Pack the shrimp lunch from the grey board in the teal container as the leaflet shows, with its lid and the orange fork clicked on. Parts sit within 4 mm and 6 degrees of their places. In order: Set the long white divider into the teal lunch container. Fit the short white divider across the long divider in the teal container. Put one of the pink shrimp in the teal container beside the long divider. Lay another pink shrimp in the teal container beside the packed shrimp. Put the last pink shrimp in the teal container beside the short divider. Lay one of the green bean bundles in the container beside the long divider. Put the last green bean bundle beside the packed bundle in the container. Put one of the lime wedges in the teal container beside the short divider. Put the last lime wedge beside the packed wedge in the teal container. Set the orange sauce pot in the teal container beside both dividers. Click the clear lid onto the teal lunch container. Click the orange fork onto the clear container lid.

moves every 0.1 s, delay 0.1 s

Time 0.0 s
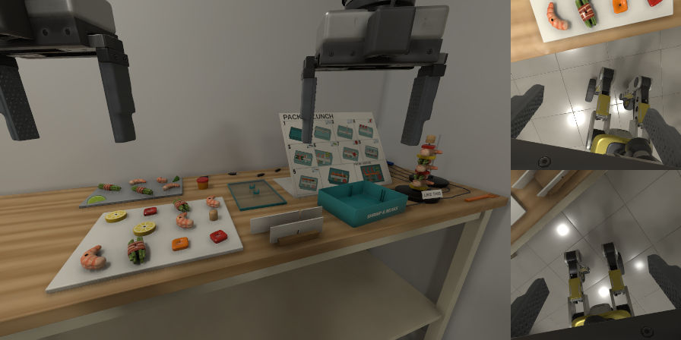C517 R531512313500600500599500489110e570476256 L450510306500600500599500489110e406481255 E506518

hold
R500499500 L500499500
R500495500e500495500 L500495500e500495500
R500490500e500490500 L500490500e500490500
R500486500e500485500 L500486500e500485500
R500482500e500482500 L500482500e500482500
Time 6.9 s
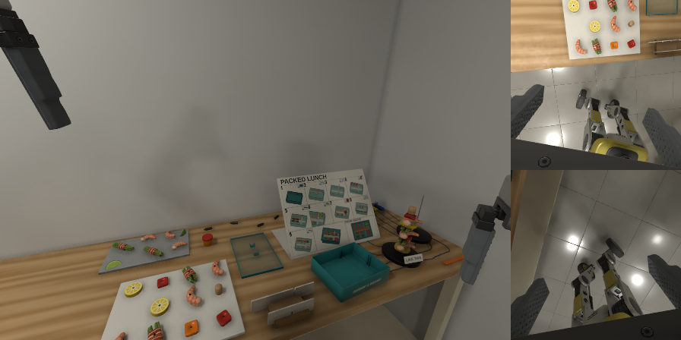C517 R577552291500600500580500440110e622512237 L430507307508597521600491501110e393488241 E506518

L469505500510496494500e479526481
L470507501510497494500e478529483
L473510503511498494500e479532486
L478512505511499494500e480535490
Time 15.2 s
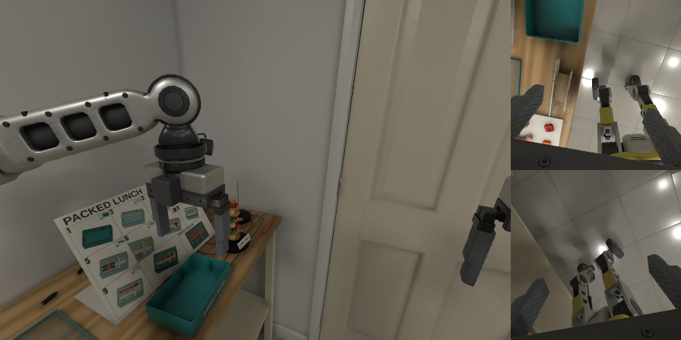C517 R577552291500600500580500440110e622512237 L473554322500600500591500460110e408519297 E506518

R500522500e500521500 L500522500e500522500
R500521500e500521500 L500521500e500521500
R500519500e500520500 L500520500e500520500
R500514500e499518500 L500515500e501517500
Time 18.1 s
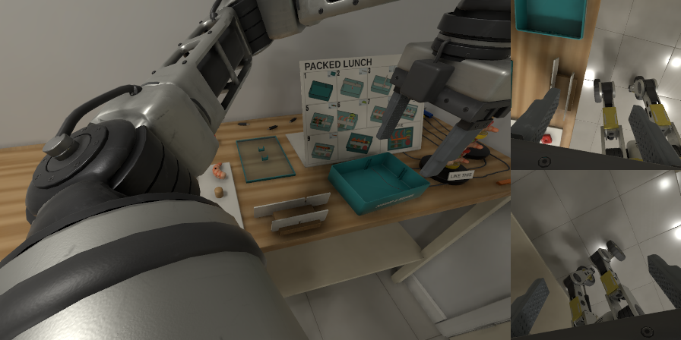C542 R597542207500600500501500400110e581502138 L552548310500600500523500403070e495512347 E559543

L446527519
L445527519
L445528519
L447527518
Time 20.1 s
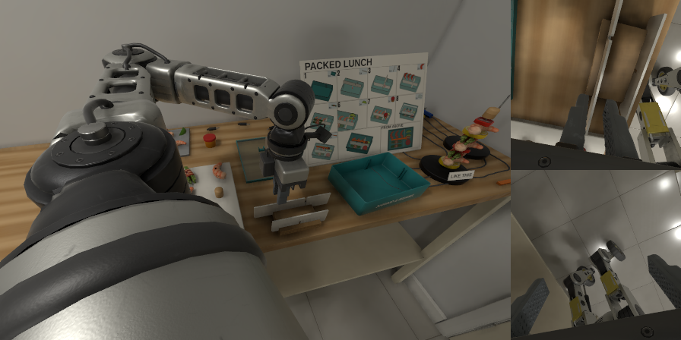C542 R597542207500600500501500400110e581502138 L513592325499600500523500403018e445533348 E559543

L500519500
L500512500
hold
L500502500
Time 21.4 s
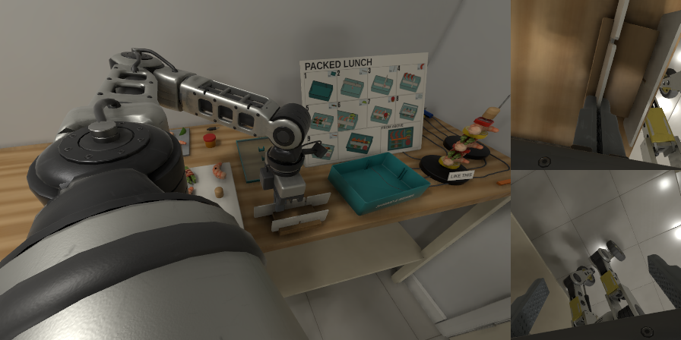C542 R597542207500600500501500400110e581502138 L514598324500600500523500403002e446534348 E559543

L500473500
L503466501
Re500500500 L520468507500499500500e520491507
L540474513500498500500
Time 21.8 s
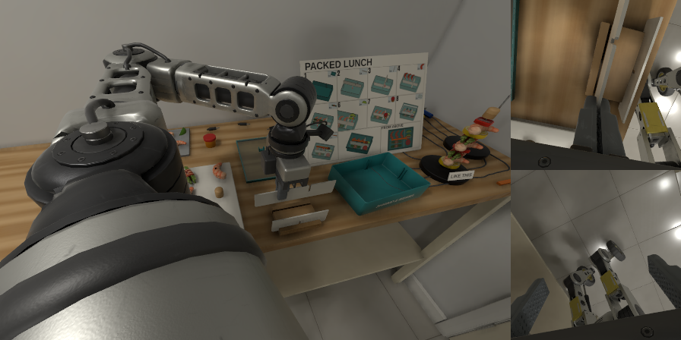C542 R597542207500600500501500400110e581502138 L515587325500600500523500403002e446533348 E559543

L554485518500498500500
L560496520500498500500
L562500521500498500500
L563501521501497500500e557495500
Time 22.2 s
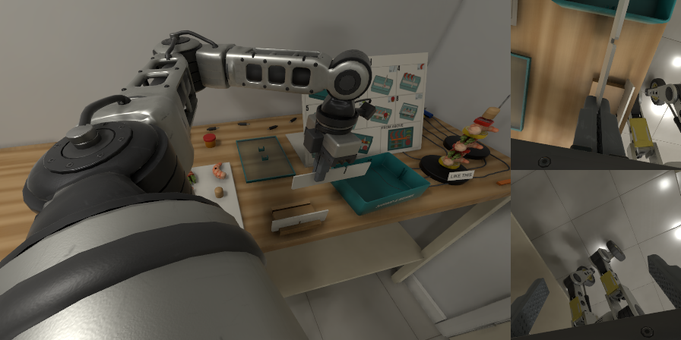C542 R597542207500600500501500400110e581502138 L541582334499600499527500404002e472529353 E559543

L563501521501497499500e556494495
L560501520
L549502517501498499500
L537501513
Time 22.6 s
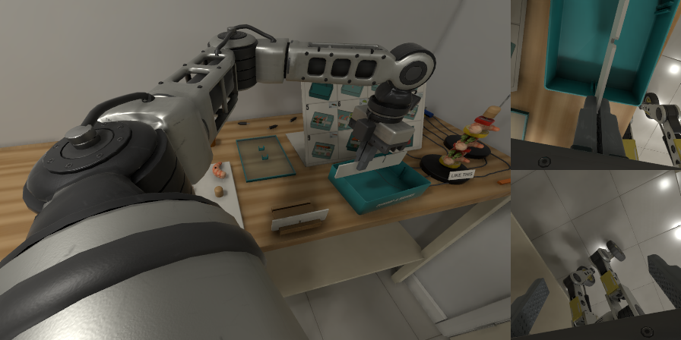C542 R597541207500600500501500400110e581502138 L566581342499600500530500405002e495527350 E559543

L523501509
L512501505
L505501503
hold
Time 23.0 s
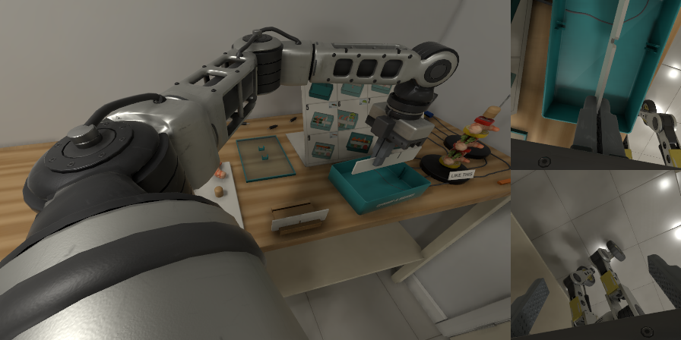C542 R597541207500600500501500400110e581502138 L573581344500600500530500405002e501527348 E559543

hold
L499500500500499500500
hold
L500500500
L500502500
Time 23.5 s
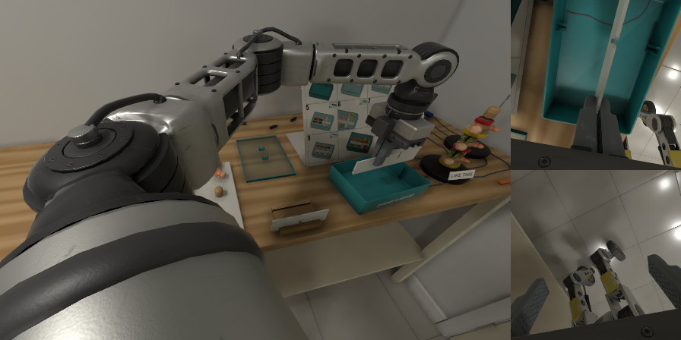C542 R597541207500600500501500400110e581502138 L573581344500600500531500405002e501528348 E559543

L500508499
L499514499
L500517500
L500516500
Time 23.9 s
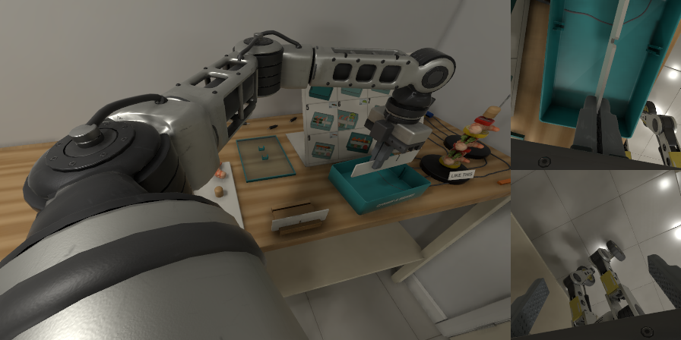C542 R597541207500600500501500400110e581502138 L573586344500600500531500405002e501530348 E559543

L500515499
L500516500
L500519500e499504500
L500522500
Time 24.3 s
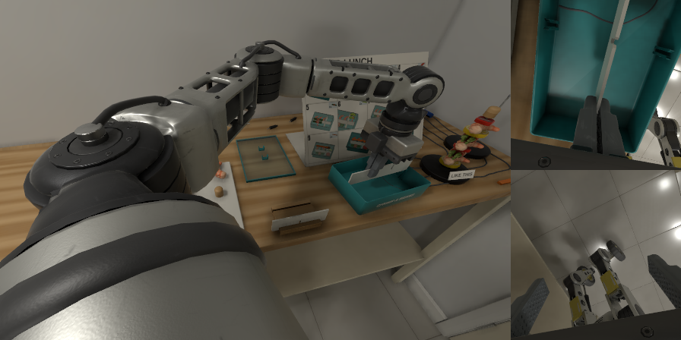C542 R597541207500600500501500400110e581502138 L573592344500600500531500405002e501532348 E559543

L500518500
L500512500
L500506500
hold
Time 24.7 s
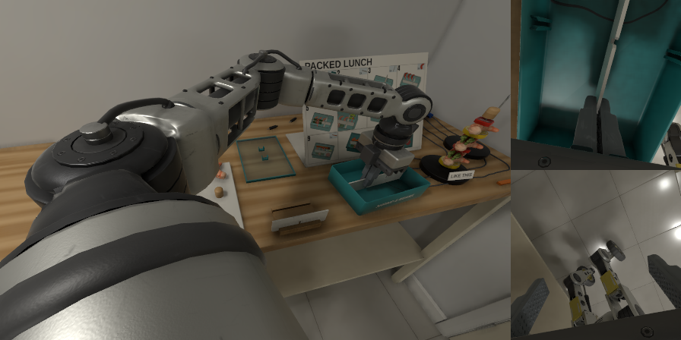C542 R597542206500600500501500400110e581502138 L573600344500600500531500405002e501535348 E559543

hold
L500501500500500500516
hold
L500500500
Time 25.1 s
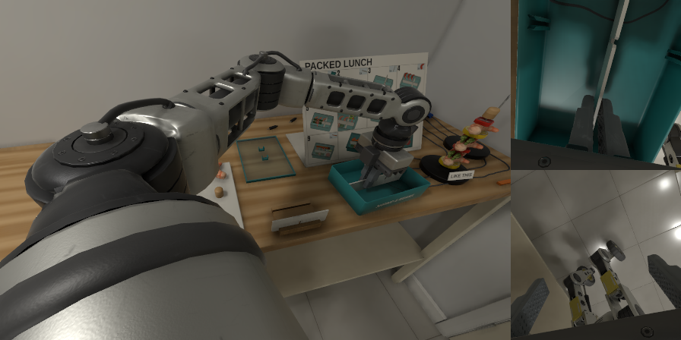C542 R597542207500600500501500400110e581502138 L573600344499600500531500405018e502535348 E559543

hold
L500498500
L500494501
L500489501
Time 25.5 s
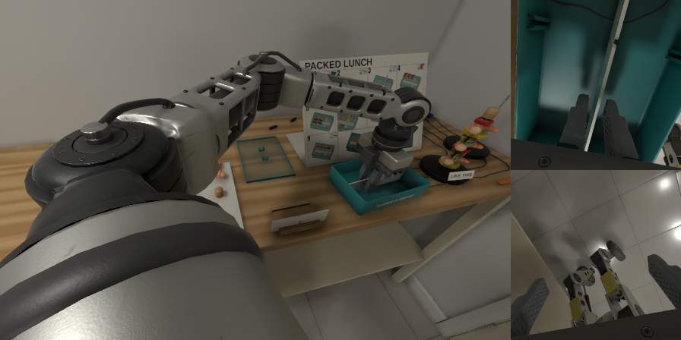C542 R597542207500600500501500400110e581502138 L573600344499600500531500405018e501535348 E559543

L500480500
L498471498499500500500
L486464492
L471463484500501500500
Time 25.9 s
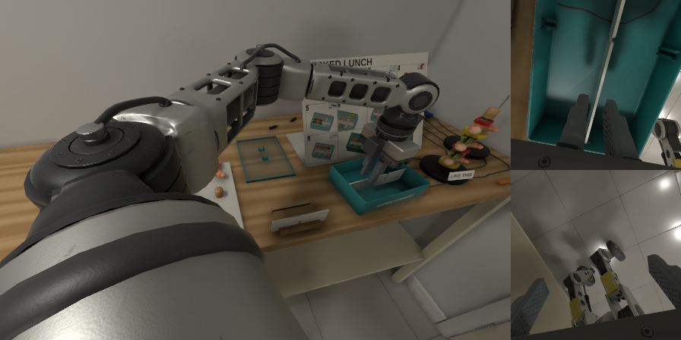C542 R597542207500600500501500400110e581502138 L572592344500600500531500405018e500532348 E559543

L456474476500502500500e462486510
L446489470500503500500
L440498467500503500500
L440500467500503501500
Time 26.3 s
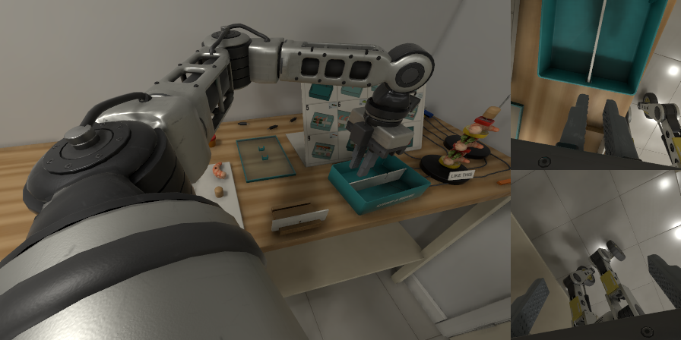C542 R597542207500600500501500400110e581502138 L552580333501600500528500404018e480527353 E559543

L440501467499502501500
L442501468499502501500
L451501473499502501500
L464501479499502500500
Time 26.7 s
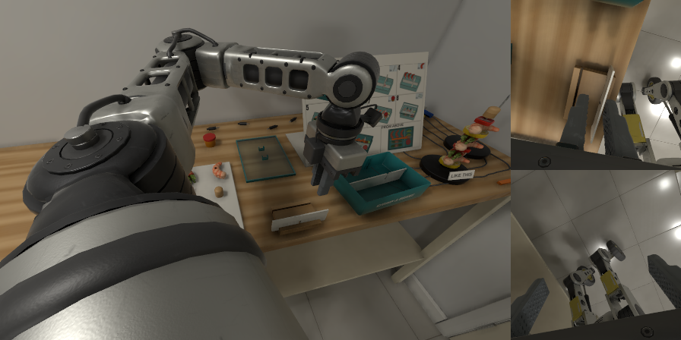C542 R597542207500600500501500400110e581502138 L530580321501600500525500403018e465529353 E559543

L477501486
L487501492
L495500497500500501500
hold
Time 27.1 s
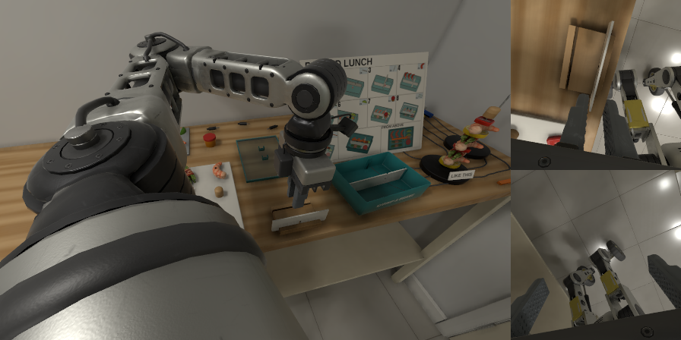C542 R597542207500600500501500400110e581502138 L519581314501600500523500403018e457530351 E559543

L500500500
hold
L500502500
L502511501
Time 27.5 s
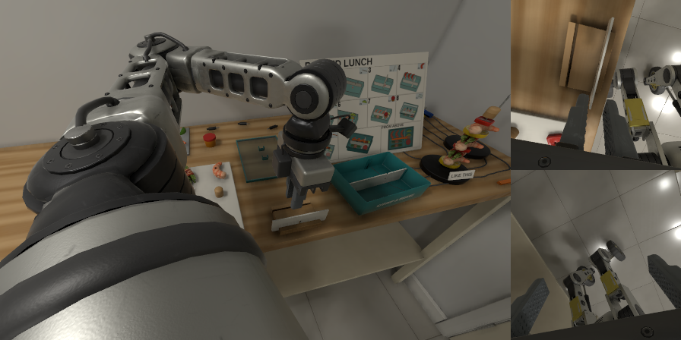C542 R597542207500600500501500400110e581502138 L519581314500600500523500403018e457530351 E559543

L504521501e503503501
L505528501e505503501
L504529501
L502527500
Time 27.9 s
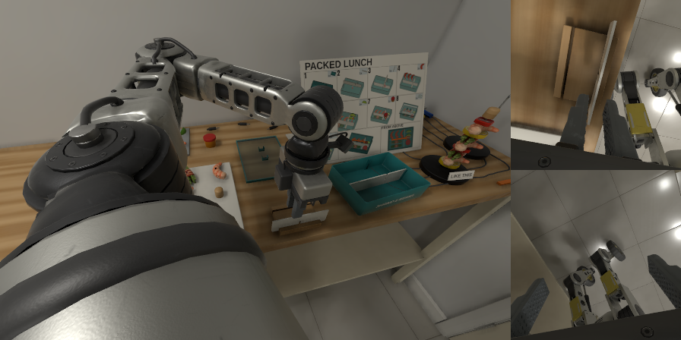C542 R597542207500600500501500400110e581502138 L520590315500600500523500403018e458531352 E559543

L501523500
L500516500
L500510500
hold
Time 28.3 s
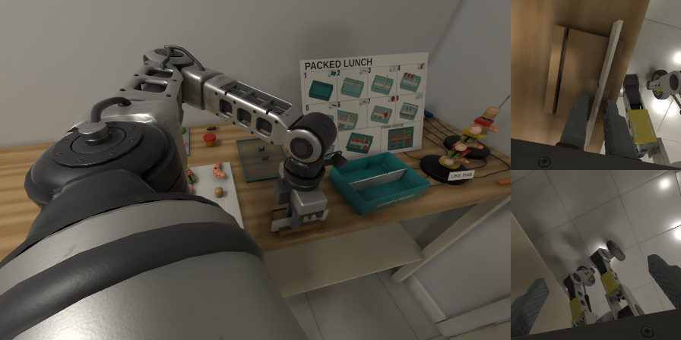C542 R597542207500600500501500400110e581502138 L520599315500600500523500403018e459534352 E559543

L500501500
hold
hold
L500500500500500500492
hold
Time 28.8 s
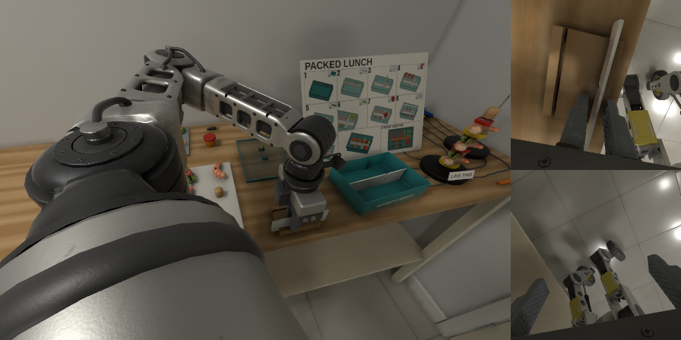C542 R597542207500600500501500400110e581502138 L520600315500600500523500403017e459534352 E559543

L500500500500500500496
hold
L500500500500500500497
hold
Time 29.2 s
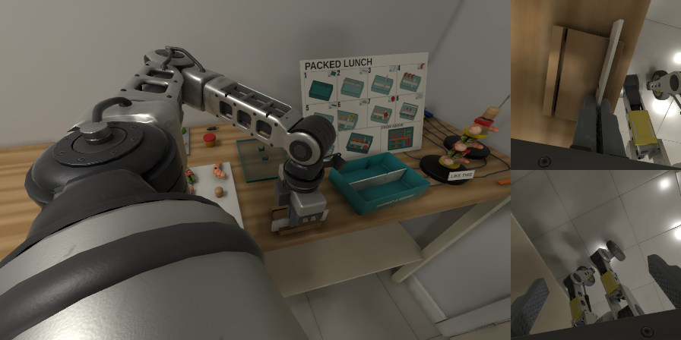C542 R597542207500600500501500400110e581502138 L520600315500600500523500403002e459534352 E559543

L500496500
L500488500
L500478500
L500469500
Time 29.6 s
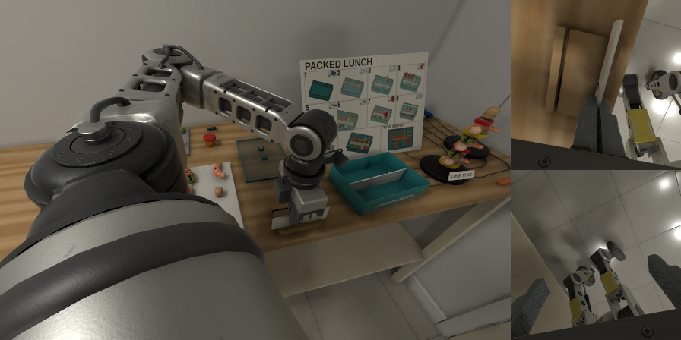C542 R597542207500600500501500400110e581502138 L520596315500600500523500403002e459533352 E559543

L511466505500493500500
L529471513500480500500
L545481520500469501500
L555492524500463500500e543492503
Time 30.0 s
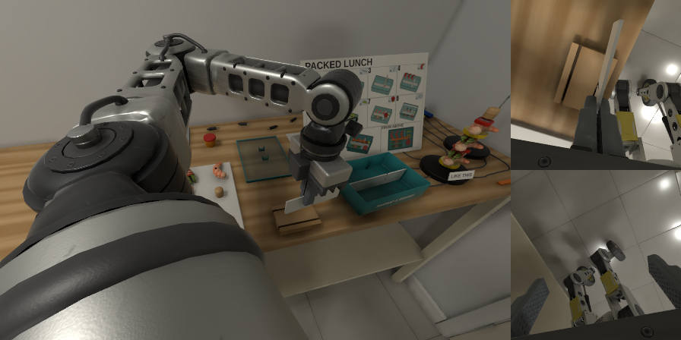C542 R597542207500600500501500400110e581502138 L531582320500600500548500412002e468529353 E559543

L559499526500460500500e546494500
L560502526500459499500e546497497
L560503526501459499500e548498493
L560503527501459499500e547499490
